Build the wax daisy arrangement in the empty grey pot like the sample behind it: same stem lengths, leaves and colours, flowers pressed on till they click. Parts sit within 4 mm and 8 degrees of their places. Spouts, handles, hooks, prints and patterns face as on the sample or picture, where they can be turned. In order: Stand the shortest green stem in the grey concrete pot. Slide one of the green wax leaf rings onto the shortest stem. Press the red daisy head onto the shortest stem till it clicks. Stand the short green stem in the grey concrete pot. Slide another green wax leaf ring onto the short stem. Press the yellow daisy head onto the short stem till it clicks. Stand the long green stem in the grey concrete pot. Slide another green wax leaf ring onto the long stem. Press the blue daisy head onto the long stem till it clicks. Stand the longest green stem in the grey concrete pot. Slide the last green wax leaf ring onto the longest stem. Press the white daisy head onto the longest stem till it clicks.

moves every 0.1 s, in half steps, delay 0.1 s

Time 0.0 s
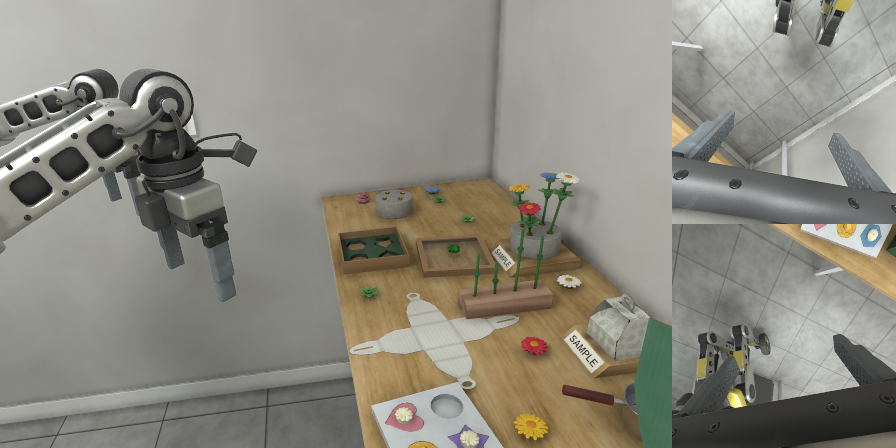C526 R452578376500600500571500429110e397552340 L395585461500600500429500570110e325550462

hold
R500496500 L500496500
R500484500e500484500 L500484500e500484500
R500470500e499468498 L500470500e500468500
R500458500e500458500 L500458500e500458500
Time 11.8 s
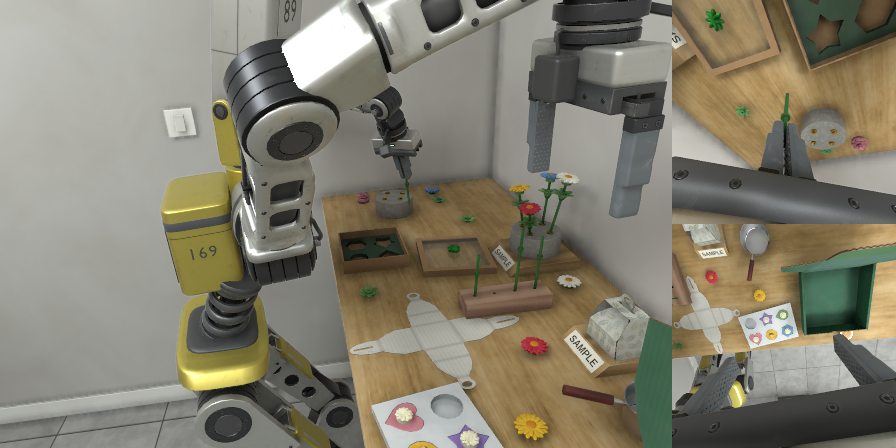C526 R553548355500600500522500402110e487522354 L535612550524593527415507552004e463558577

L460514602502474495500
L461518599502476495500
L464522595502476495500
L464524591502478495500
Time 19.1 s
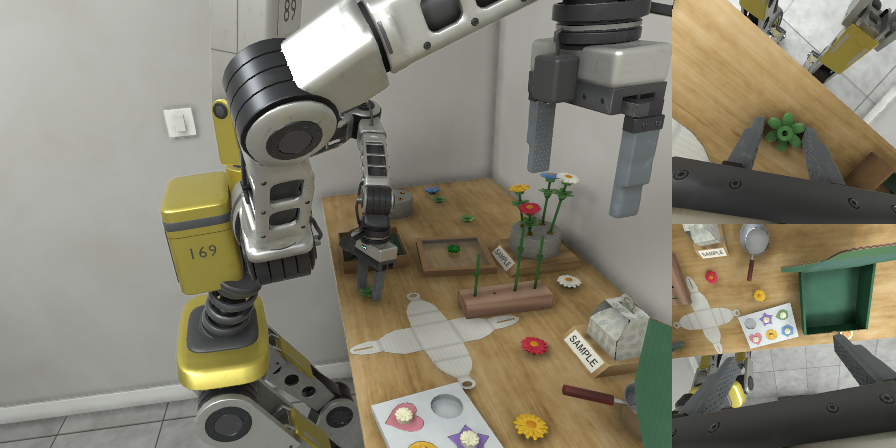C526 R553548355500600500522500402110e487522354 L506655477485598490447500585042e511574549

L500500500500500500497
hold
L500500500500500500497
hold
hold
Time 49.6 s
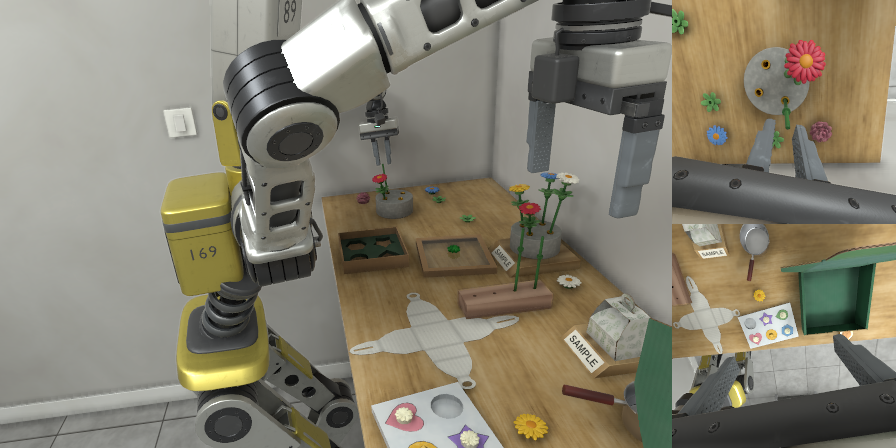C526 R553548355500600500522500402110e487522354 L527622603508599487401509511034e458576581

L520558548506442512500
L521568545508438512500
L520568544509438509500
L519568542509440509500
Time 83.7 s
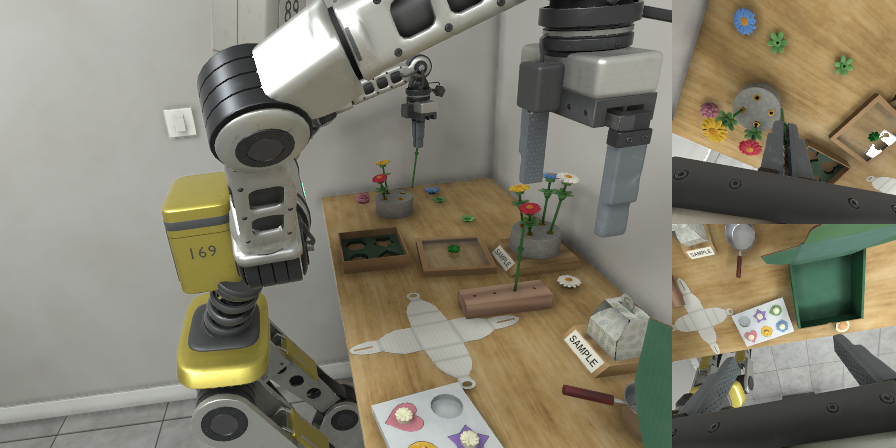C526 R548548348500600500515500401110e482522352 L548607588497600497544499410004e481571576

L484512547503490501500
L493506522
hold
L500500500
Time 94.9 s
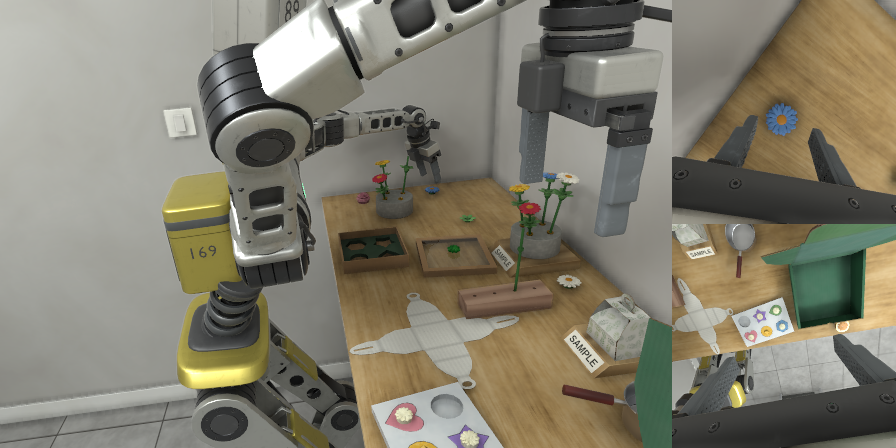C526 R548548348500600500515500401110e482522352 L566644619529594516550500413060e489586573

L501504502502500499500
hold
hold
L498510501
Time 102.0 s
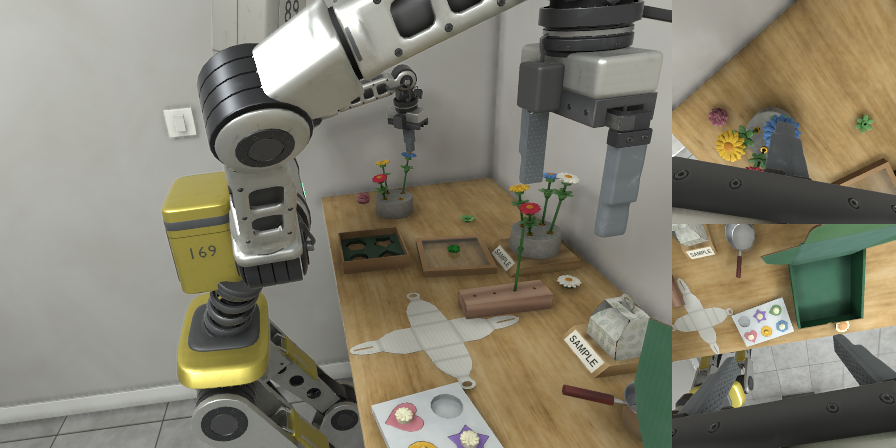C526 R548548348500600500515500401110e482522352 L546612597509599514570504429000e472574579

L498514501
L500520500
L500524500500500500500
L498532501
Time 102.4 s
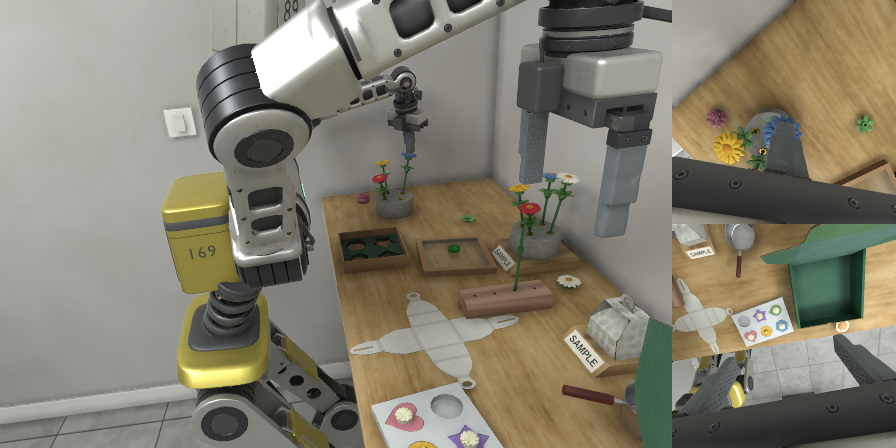C526 R548549347500600500515500401110e482522352 L547613597510598515570504429000e472574579

L496538502
L495538503
hold
hold
L497520504
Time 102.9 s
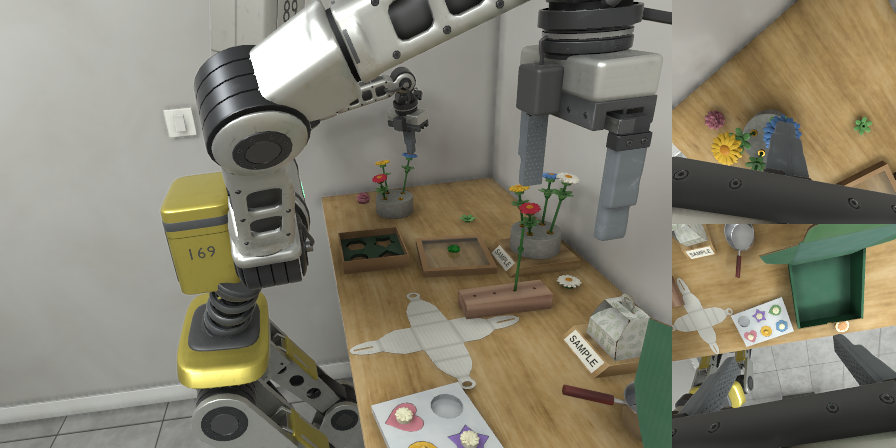C526 R548549347500600500515500401110e482522352 L547613597511598516570503429000e471575579

L500502500496500506528
L510480477
L519462445
L525466417
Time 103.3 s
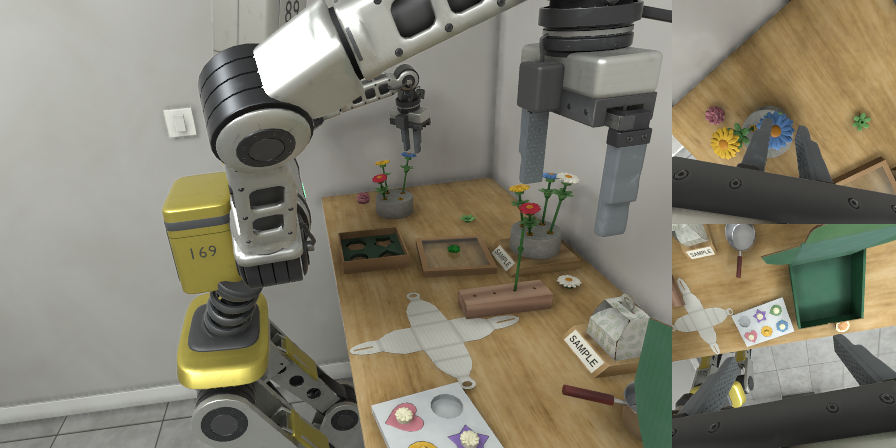C526 R548548348500600500515500401110e482522352 L549609592509599514570504429028e475573578

L526486401
L526498394
L526498394e539486484
L526498394e540484482
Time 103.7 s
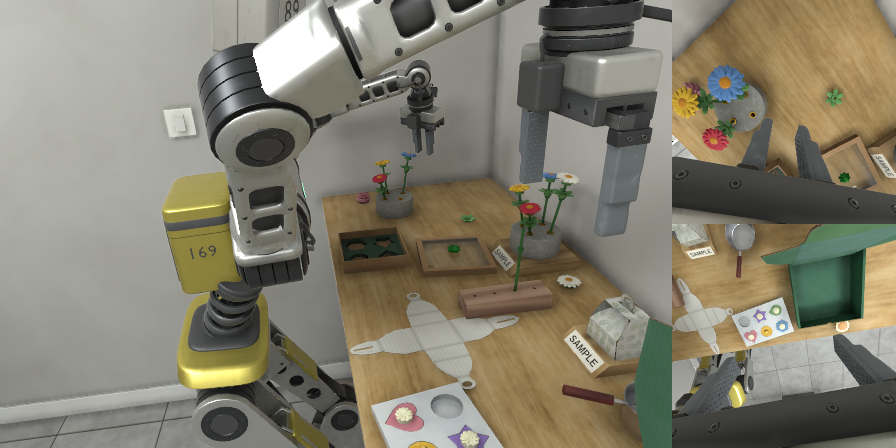C526 R548548348500600500515500401110e482522352 L555607570508599515570504429028e482571576

L526498394
L526500394498500501500
L526502394
L526502392
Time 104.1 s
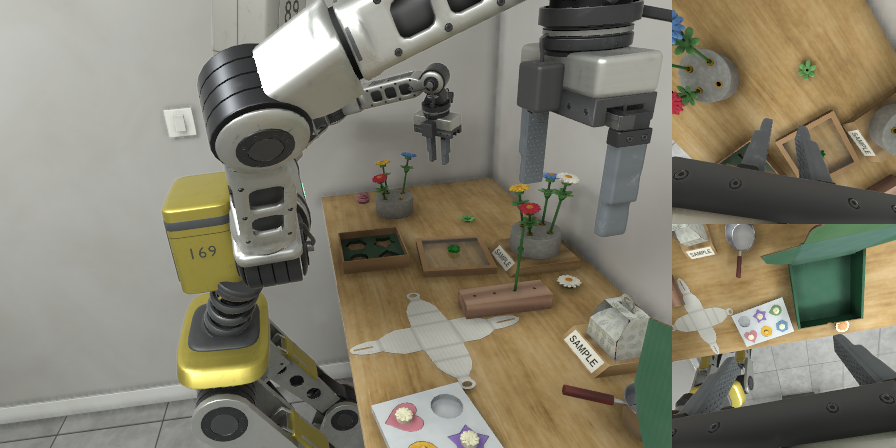C526 R548548348500600500515500401110e482522352 L561607546508599514570504429028e493569570

L526500392
L526500394498498501500
L527500396
L526500394e555484440
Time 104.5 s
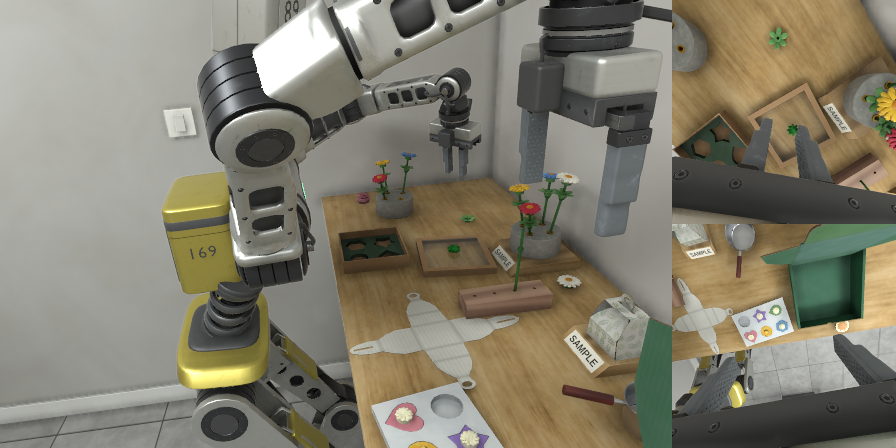C526 R548548348500600500515500401110e482522352 L566607523507599514571504430028e507567559

L526500394
L526500394
L528500393
L528500393
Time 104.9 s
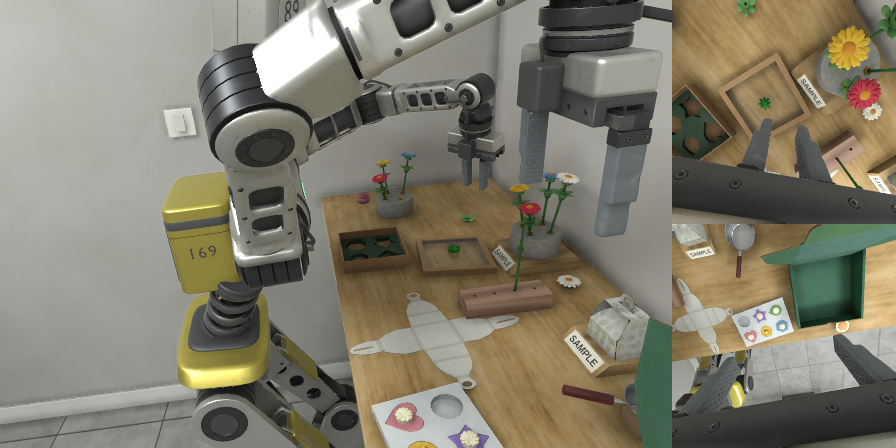C526 R548548348500600500515500401110e482522352 L572607500507599514571504430028e518564543

L526500394498500501500
L526500394
L526500394
L525502395
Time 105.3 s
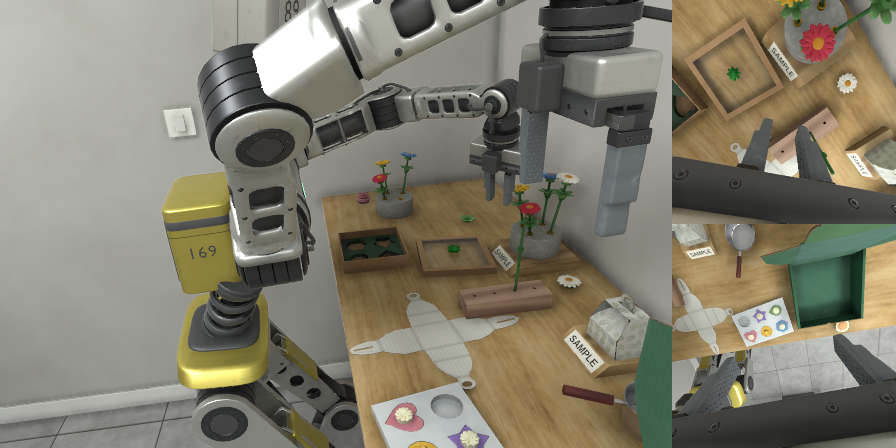C526 R548548348500600500515500401110e482522352 L578607476506599513571505430028e526563521

L524502402
L519500423
L512500449
L506500477
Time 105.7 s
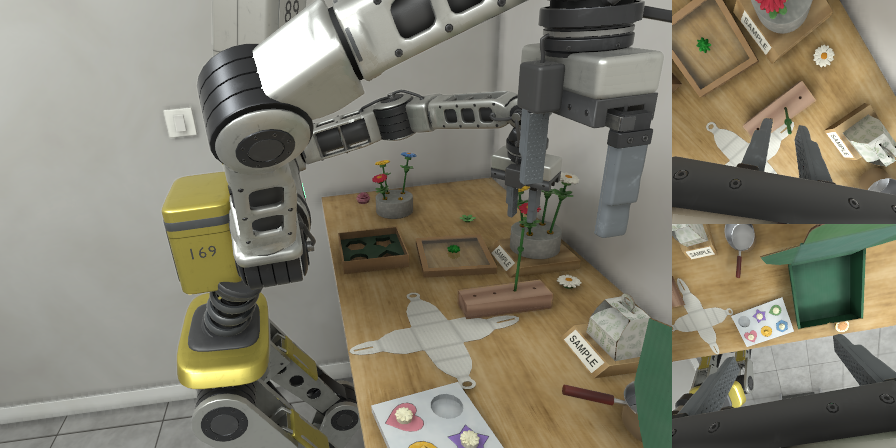C526 R548548348500600500515500401110e482522352 L582607459506599513571505430028e528564502

hold
hold
hold
L500510500
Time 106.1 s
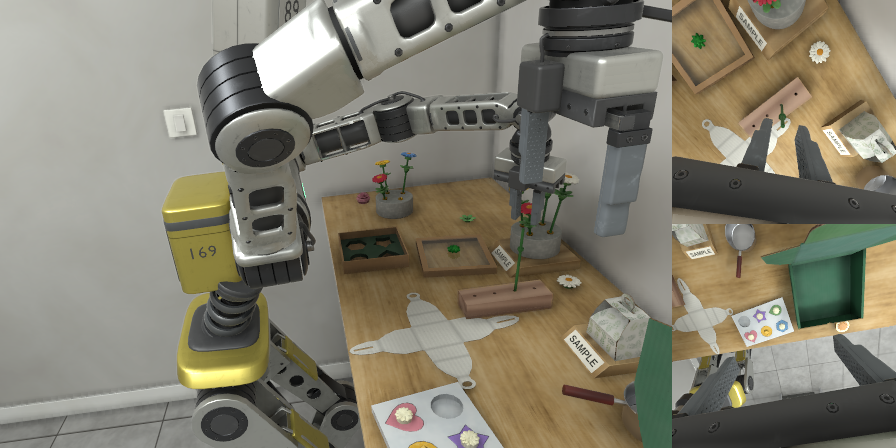C526 R548548348500600500515500401110e482522352 L582607459507599513571504430028e528564501

L500524500
L499538503
L499546503
L498542501
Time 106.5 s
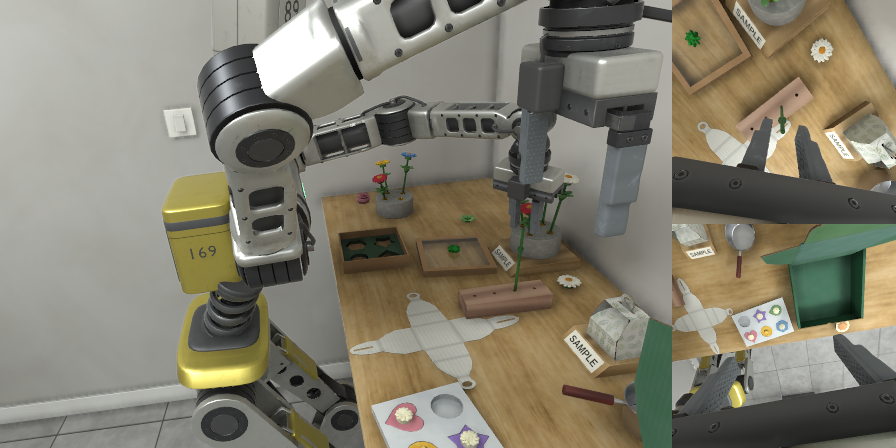C526 R548548348500600500515500401110e482522352 L582614459507599513571504430028e529567503

L498530501
L498514501
hold
L500500500
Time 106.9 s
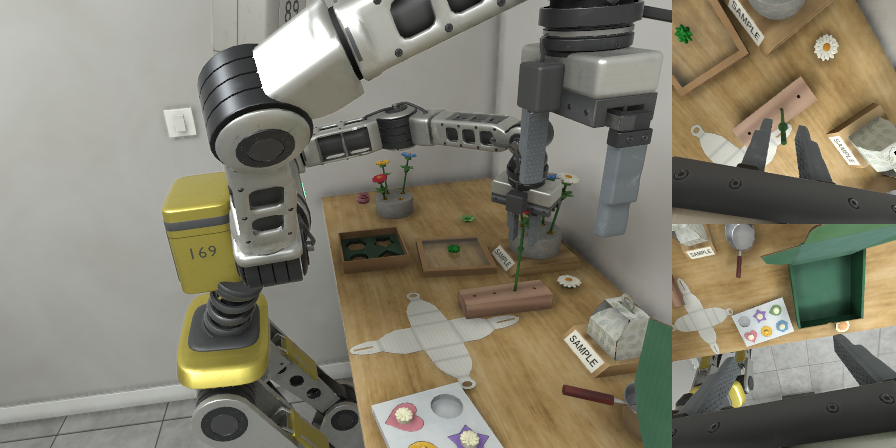C526 R548548348500600500515500401110e482522352 L582618459507599513571504430028e529569504

L500500500499500498472
hold
hold
hold
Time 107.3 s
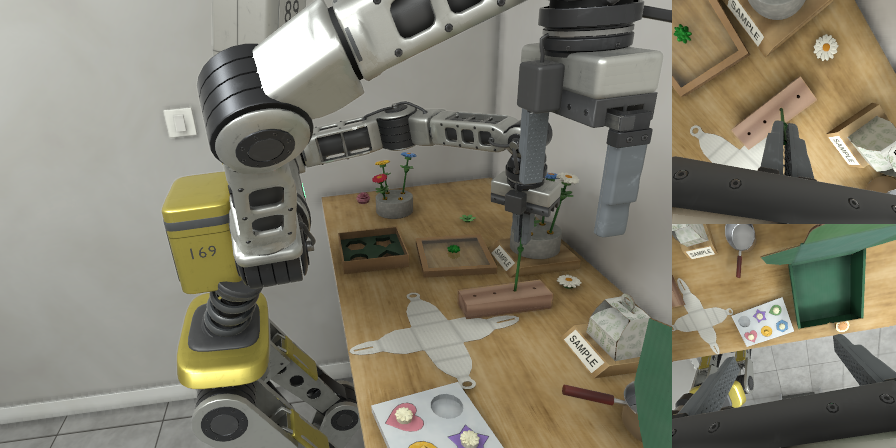C526 R548548348500600500515500401110e482522352 L582618459508599512571503430004e529569505

L502496499
L502482499
L502462499
L501444502500500500500
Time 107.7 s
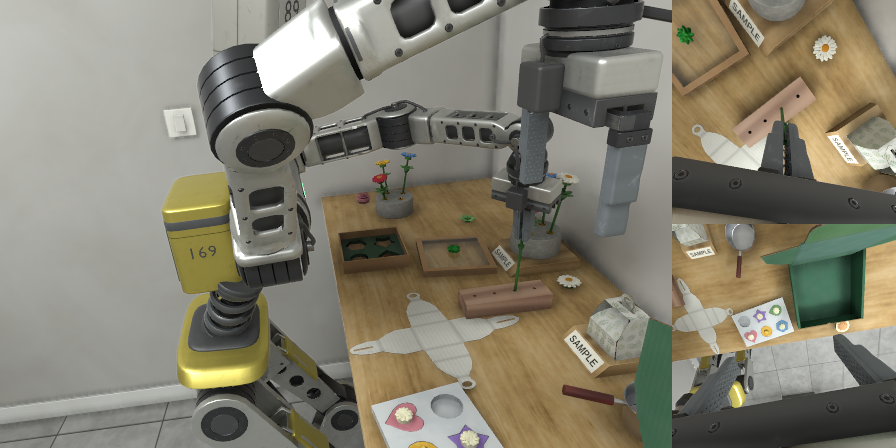C526 R548548348500600500515500401110e482522352 L582614459507599512571504430004e529567504

L497434513
L484440544503498501500
L474450576503496501500
L468458595503494501500e481462595
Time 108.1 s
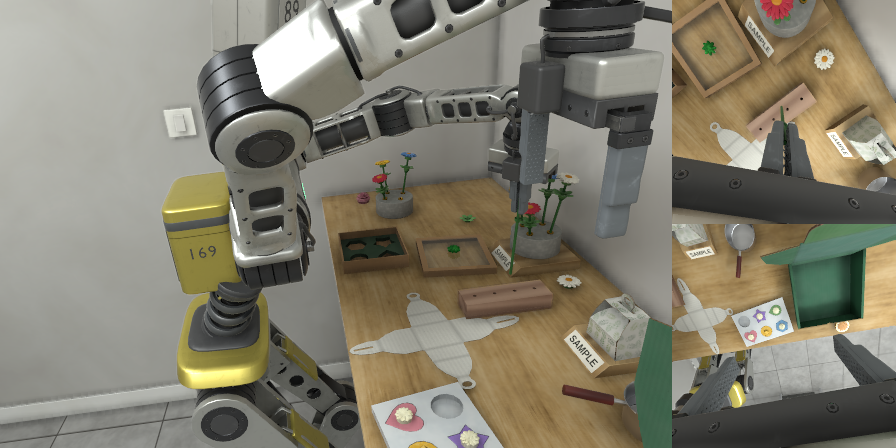C526 R548548348500600500515500401110e482522352 L579601468507599514572504431004e527561512

L464466600504492503500e469450592
L462474601504492503500e464458591
L463484602504492503500e463478589
L463492607504494503500e455484588
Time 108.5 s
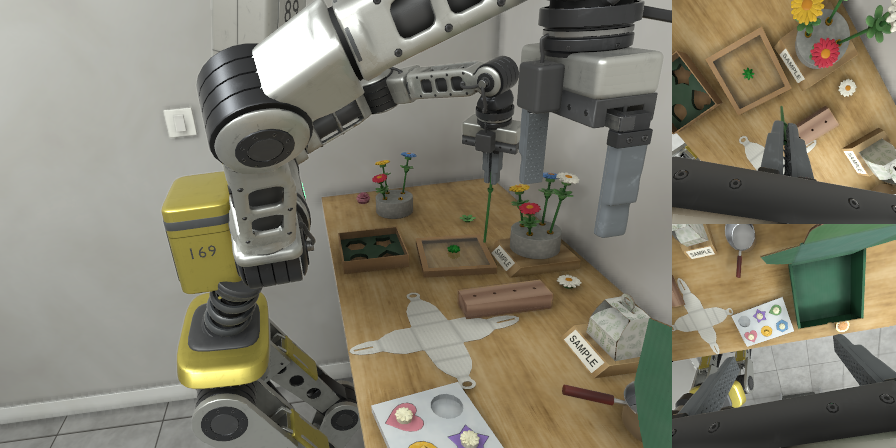C526 R548548348500600500515500401110e482522352 L571596490505599516576506435004e519553533

L462498605504494503500e450482582
L462498605504494503500e449490576
L464500604504494503500
L464500604504492503500
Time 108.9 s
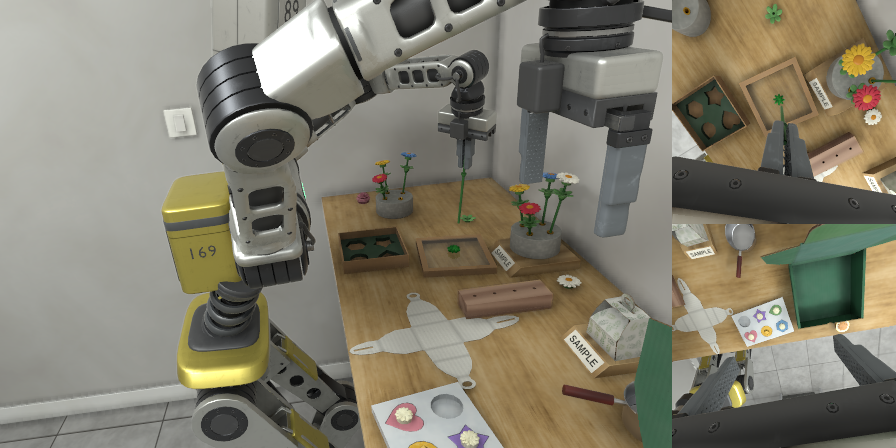C526 R548548348500600500515500401110e482523352 L563595513503598519578509439004e508551550

L462500605505492502500
L462500605505494502500
L462500605504494503500
L464502604503494501500
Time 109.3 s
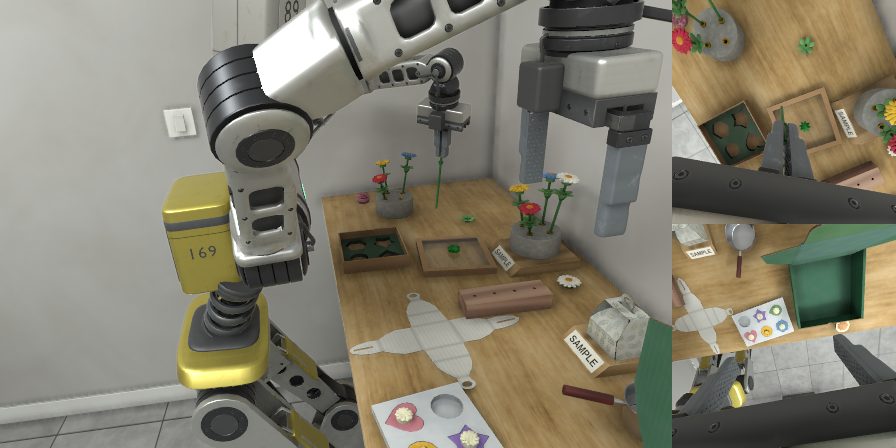C526 R548548348500600500515500401110e482522352 L555595536501598522581512443004e495555564

L464506604504494500500
L463512602505494502500e440520540
L463518602505492502500e441522535
L464522600504492500500e444528531
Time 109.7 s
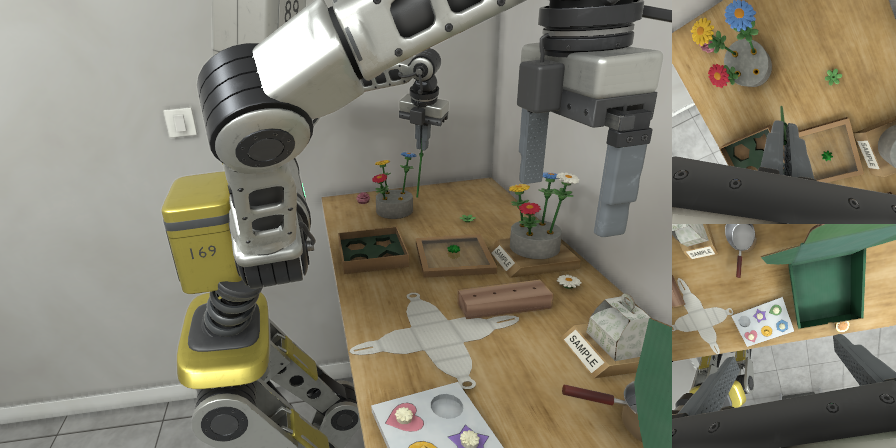C526 R548548348500600500515500401110e482522352 L546598558499597524584514448004e482560573

L467524593504494500500e448530527
L475522574503496501500e462522517
L484516548503498501500
L493506522
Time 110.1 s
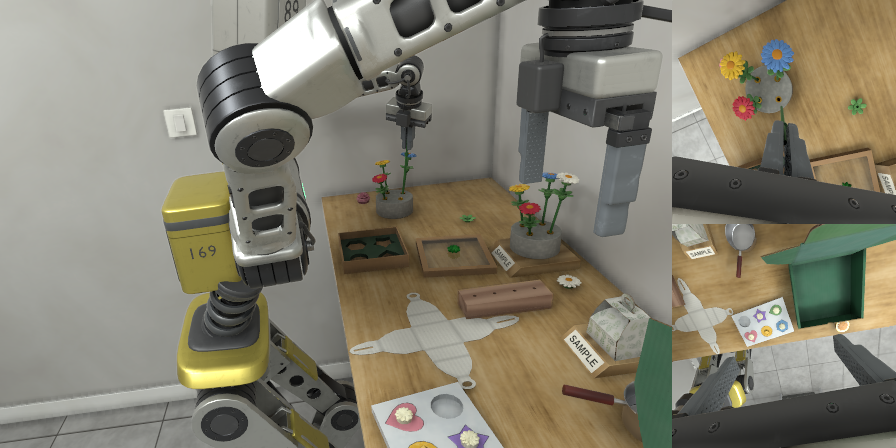C526 R548548348500600500515500401110e482523352 L541602575498596526586515451004e473565577

L496502506
hold
hold
L501510502
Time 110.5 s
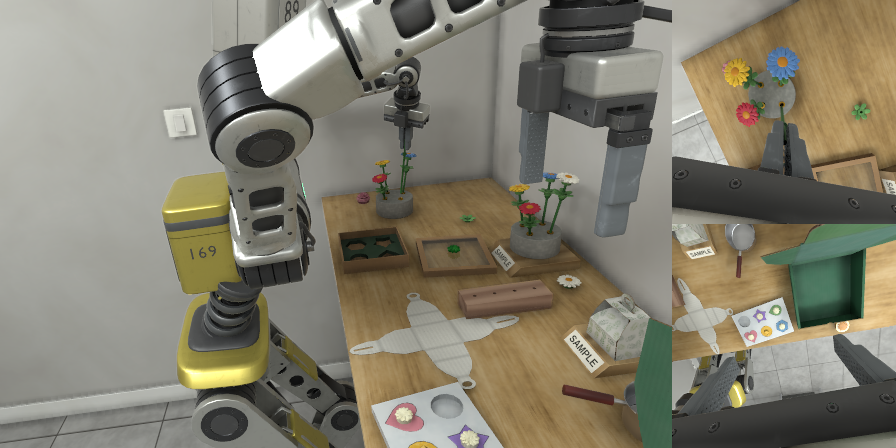C526 R548548348500600500515500401110e482522352 L540603576498596527586515451004e473565577

L499520503502500499500
L497522504
L499516503
L499514503
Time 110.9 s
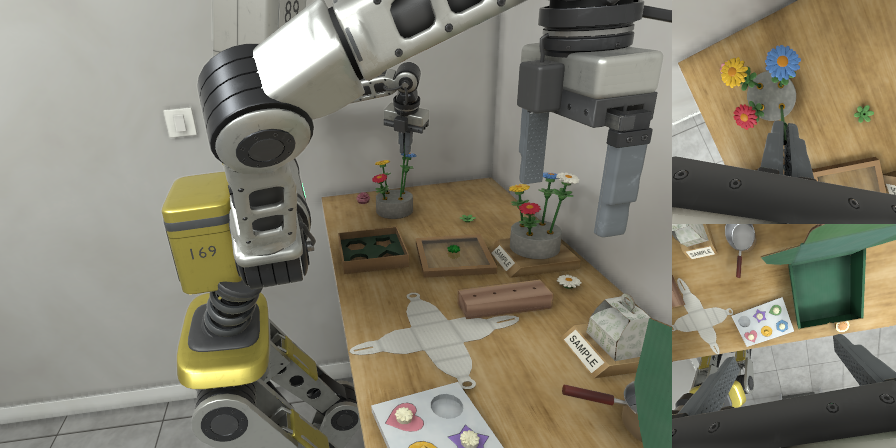C526 R548548348500600500515500401110e482522352 L540607576499596528586515451004e472567578

L499516503
L497524504
L497532504
L498532505
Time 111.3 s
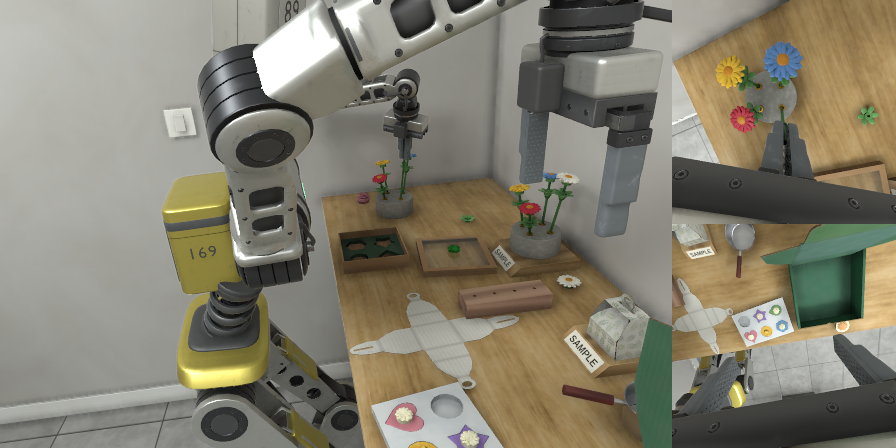C526 R548548348500600500515500401110e482522352 L540612577499596527586515451004e471568579

L496528505
L497522504
L499514503
L501506502
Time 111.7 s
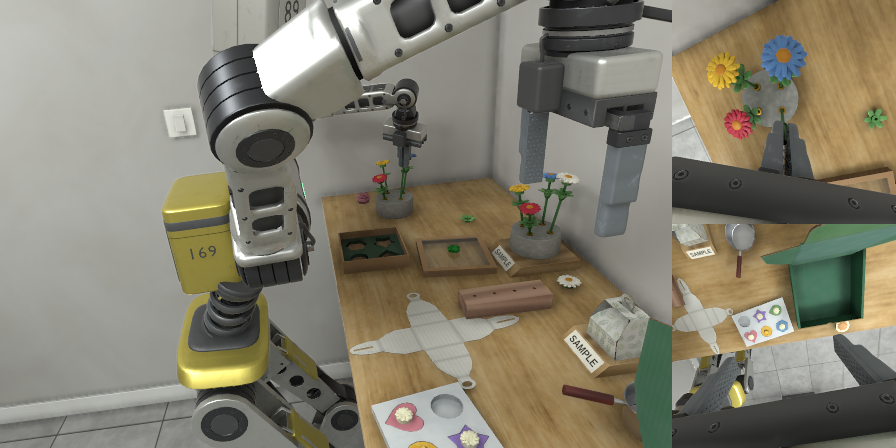C526 R548548348500600500515500401110e482522352 L539616578499596527586515451004e470570579

hold
hold
L500506500500500500518
hold
hold
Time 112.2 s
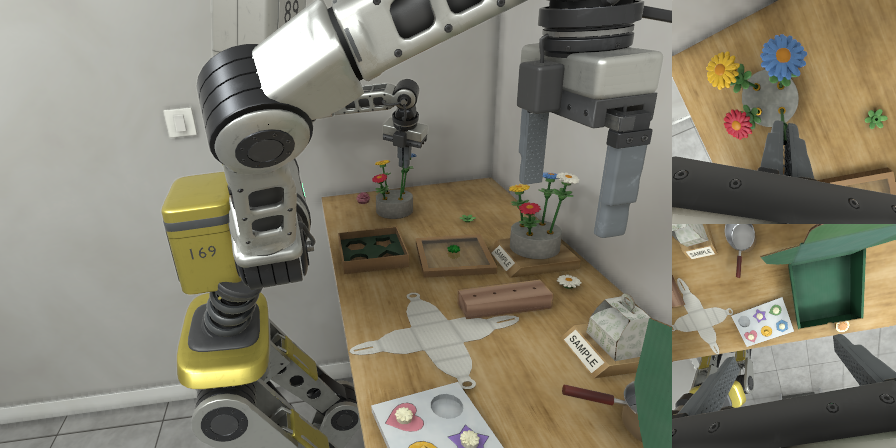C526 R548548348500600500515500401110e482522352 L539616578499596528586515451004e470570579

hold
hold
hold
L501502502
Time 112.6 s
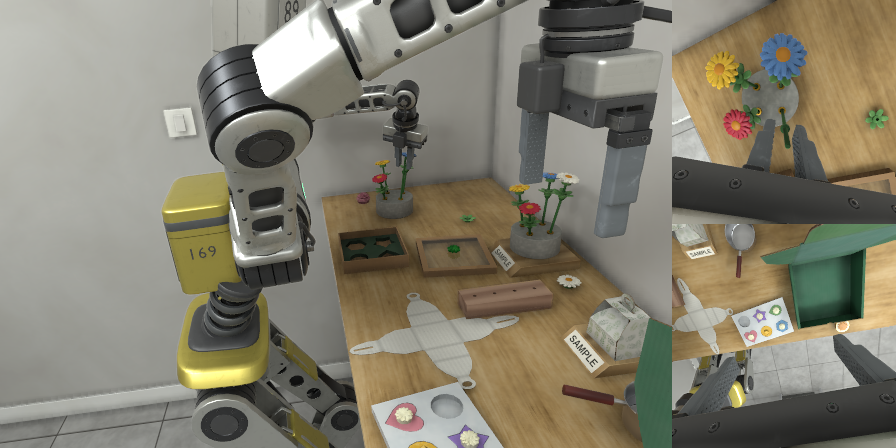C526 R548548348500600500515500401110e482523352 L539617578498596528586516451022e470570579

hold
L500496500
L501482497
L505466493
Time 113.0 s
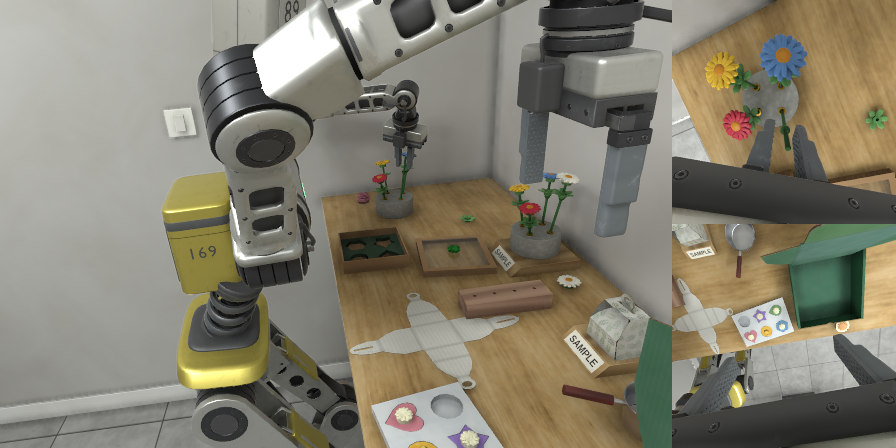C526 R548548348500600500515500401110e482522352 L539616578499596527586515451022e470570579

L520446487499500498500
L537440481497502499527
L565460473496504497500e557464475
L590492469494506496500
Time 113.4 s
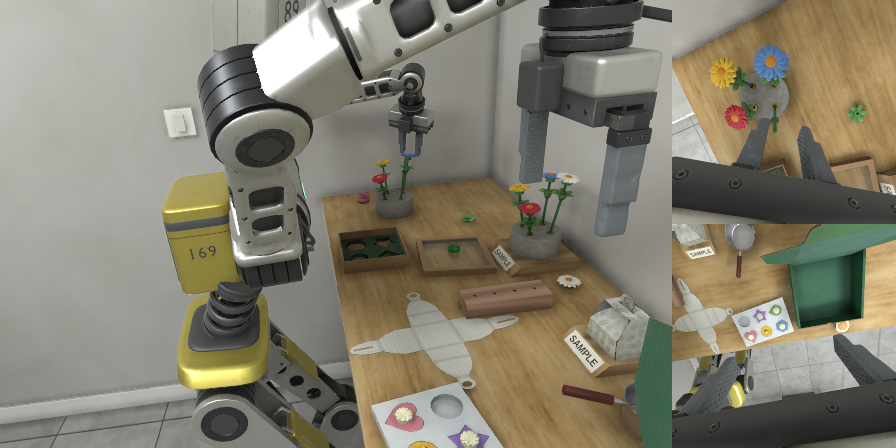C526 R548548348500600500515500401110e482522352 L547605574500597526585513449049e478564576

L593524470494508496500
L585550472494508496500
L570572478493508495500
L556588482495508494500
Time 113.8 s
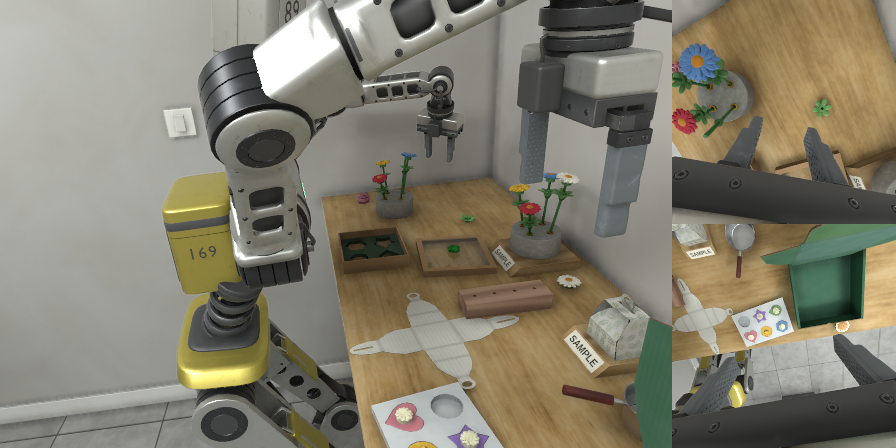C526 R548548348500600500515500401110e482523352 L566614568504598521582508444049e493565569

L548596484495508494500
L547596482493508495500
L545592483493508495500
L543586487495506496500
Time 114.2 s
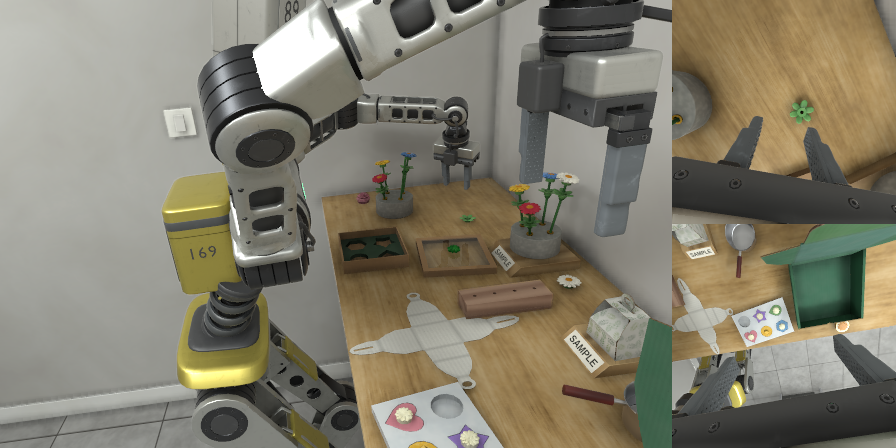C526 R548548348500600500515500401110e482523352 L576635564508598516579503439049e501573565

L533566490497506495500
L522542491498504496500
L510520497
hold
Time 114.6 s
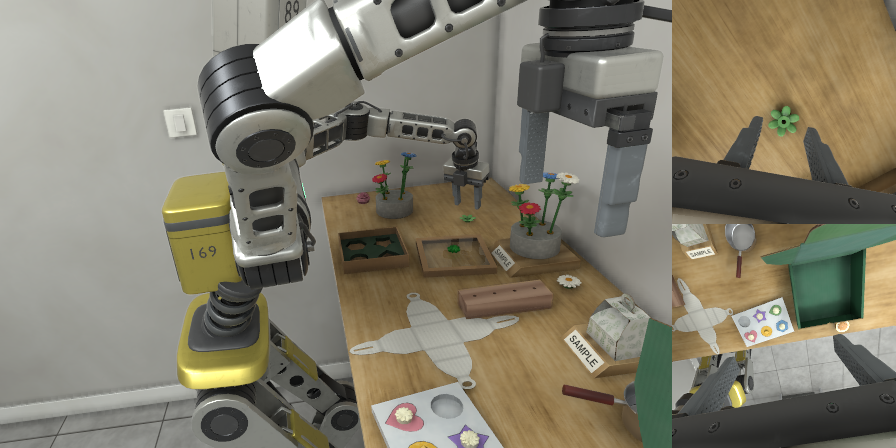C526 R548548348500600500515500401110e482523352 L582645562511598514578500437049e505578562

L500500500
hold
L500500500
L500510500
L500520500
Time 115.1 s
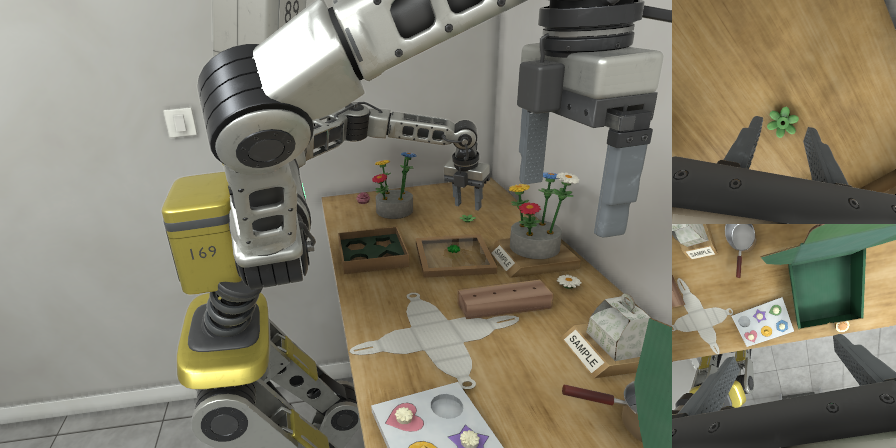C526 R548548348500600500515500401110e482523352 L582646562511598514578500437049e505579562

L499534498
L499542498e505514497
L500538500e506510495
L500526500
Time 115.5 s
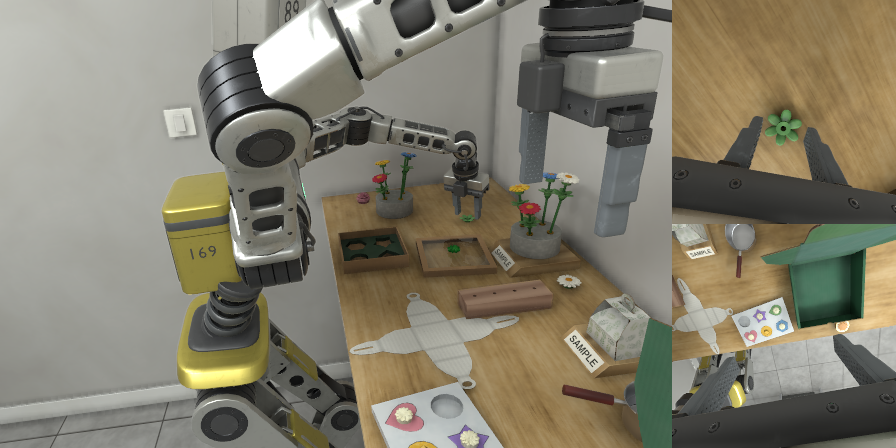C526 R548548348500600500515500401110e482522352 L582654562511598514578500437049e506581561

L500514500
hold
hold
L499498498500500500497
L500500500500500500496
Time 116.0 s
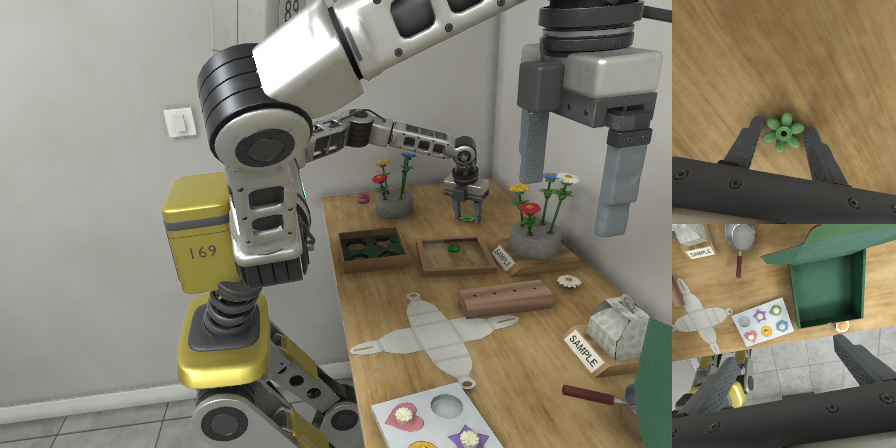C526 R548548348500600500515500401110e482522352 L581655562511598514578500437049e506582561

L500500500
L500500500498500501497
hold
L500500500500500500497
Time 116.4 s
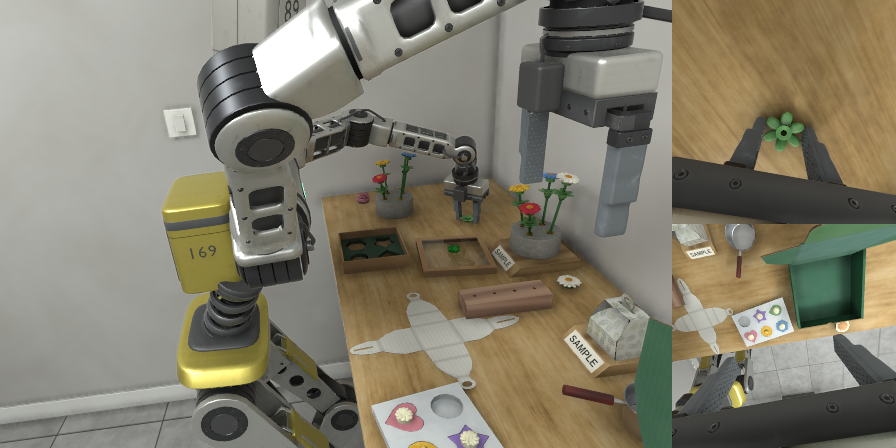C526 R548548348500600500515500401110e482522352 L581655562510599513578500437042e506582561

hold
L500500500500498500497
hold
L500500500500500500500
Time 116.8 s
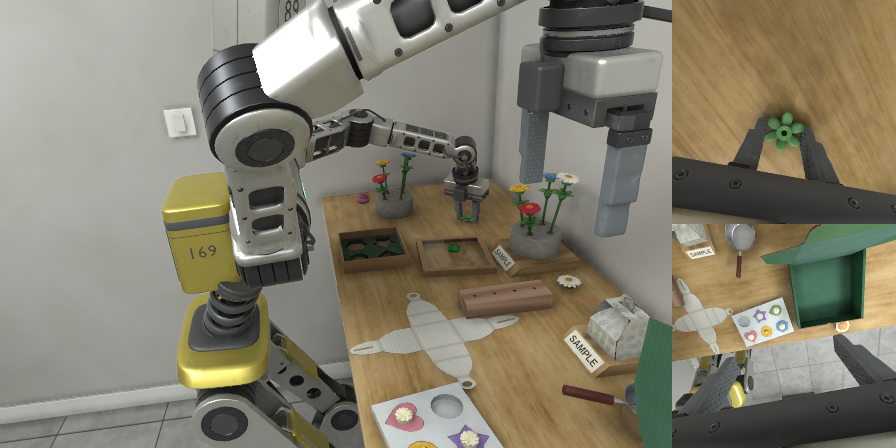C526 R548548348500600500515500401110e482522352 L581655562510599513578500437037e506582561

L500498500
L498482501
L494460501
L477434503503498501500
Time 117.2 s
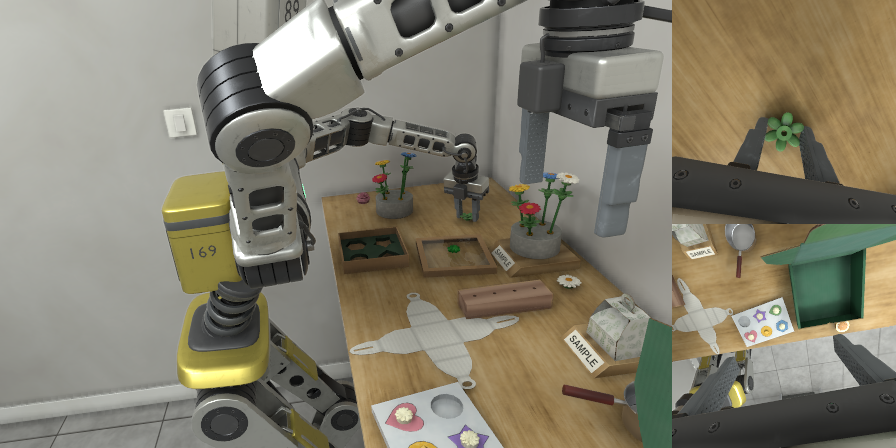C526 R548548348500600500515500401110e482522352 L581651562510599513578500437037e505580562

L456416507506496504500
L440408511509494504500
L432410512509494504500
L428414512510494506500
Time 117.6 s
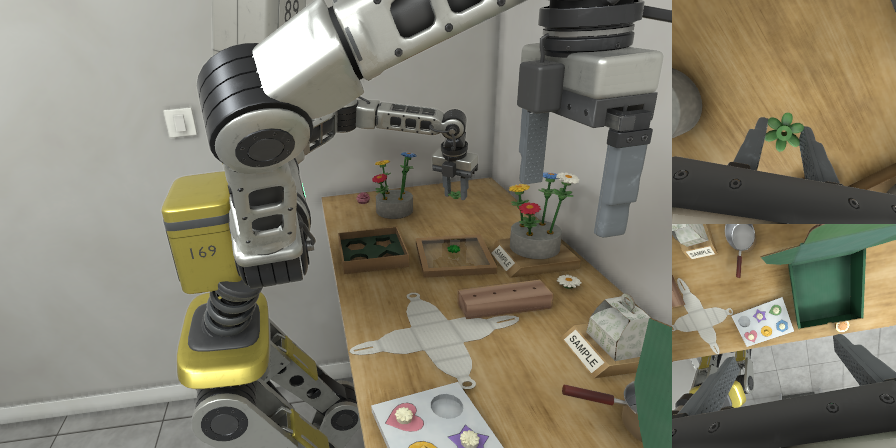C526 R548548348500600500515500401110e482522352 L569632564508598519580505440037e495571569

L425416512510494506500
L422418511510492506500
L419420513510492506500e443476520
L419424513510494506500e444480518
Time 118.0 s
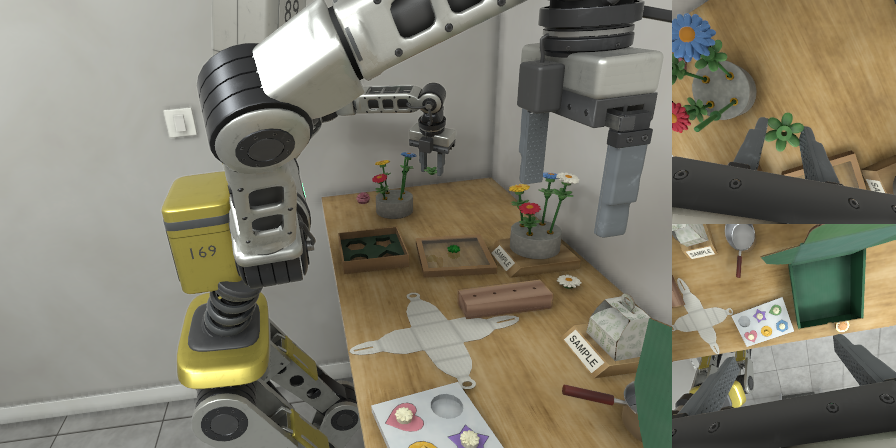C526 R548548348500600500515500401110e482522352 L552614567503596527583513445037e482566575

L421430513510494506500e447488516
L437446510507494505500
L458464506
L479482504
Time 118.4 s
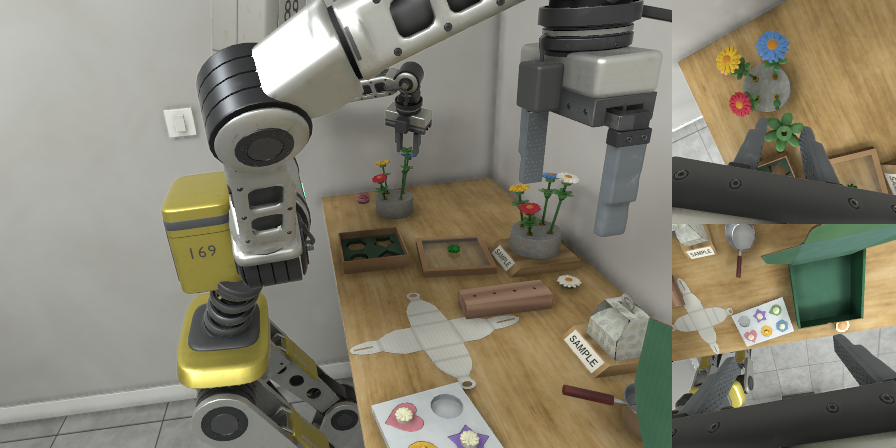C526 R548548348500600500515500401110e482522352 L539602569500595532584517449037e473564577

L494494501501500502500
L500500500
hold
L501502502
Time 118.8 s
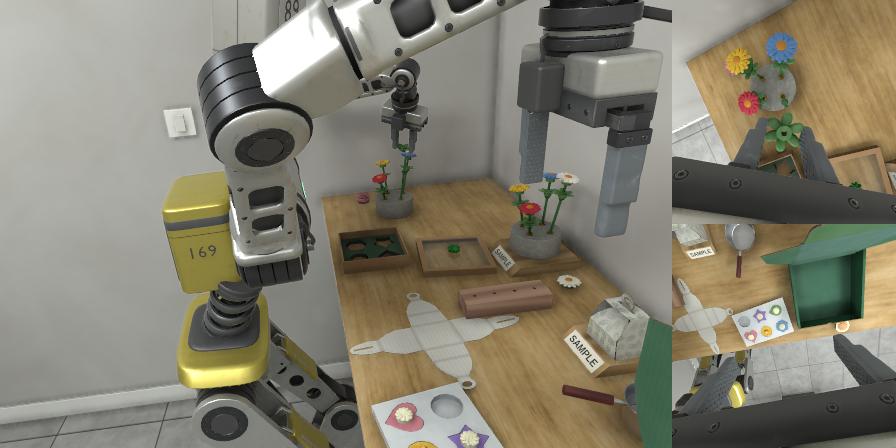C526 R548548348500600500515500401110e482522352 L538601569499595533584518449037e473564577

L505506509
L509514518
L510520524
L510524524502500499500
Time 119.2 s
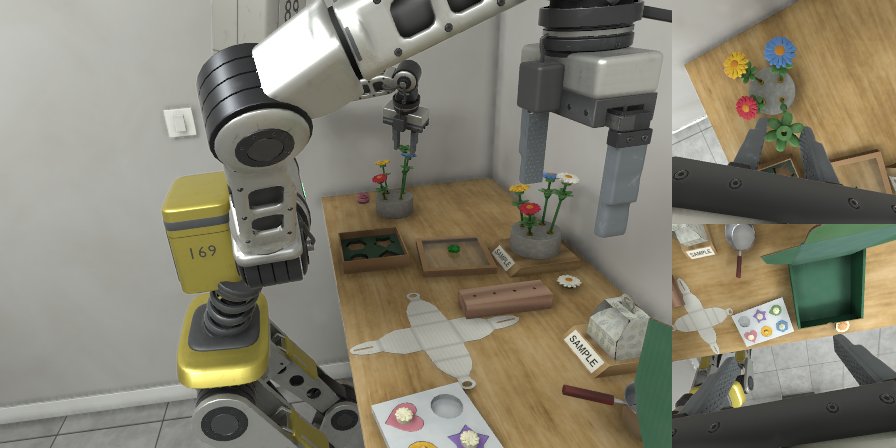C526 R548548348500600500515500401110e482522352 L540604572499595532584518449037e473565577

L506522517
L500518509
L499514503
L499514503
